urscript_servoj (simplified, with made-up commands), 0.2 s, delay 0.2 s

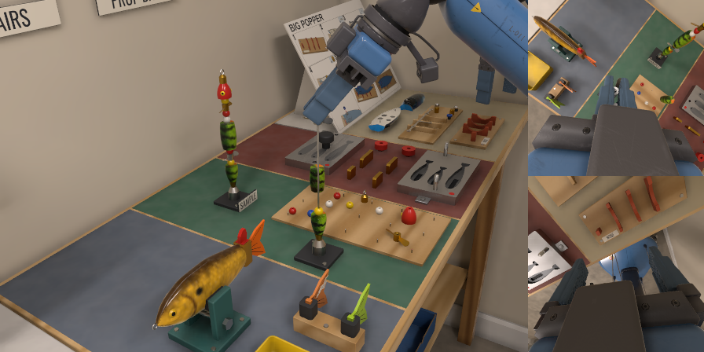R joints -31 23 88 0 -110 31, 495 31 122, 0 0 -100, 0 -100 0, 94. L joints 50 15 115 3 -91 -3, 429 622 250, 43 46 -78, 73 -69 0, 10. Torso joints 787. Base. Camera -66 1063 489, 73 -51 -46, -59 -80 -6
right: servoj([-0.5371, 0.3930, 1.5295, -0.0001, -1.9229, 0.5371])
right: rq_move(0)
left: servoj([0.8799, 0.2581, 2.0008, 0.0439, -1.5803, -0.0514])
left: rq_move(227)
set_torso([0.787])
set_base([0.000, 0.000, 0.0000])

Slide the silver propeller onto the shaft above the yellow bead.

right: servoj([-0.5386, 0.3982, 1.5216, -0.0008, -1.9216, 0.5383])
left: servoj([0.8810, 0.1883, 1.8779, 0.0457, -1.4012, -0.0605])
left: rq_move(254)
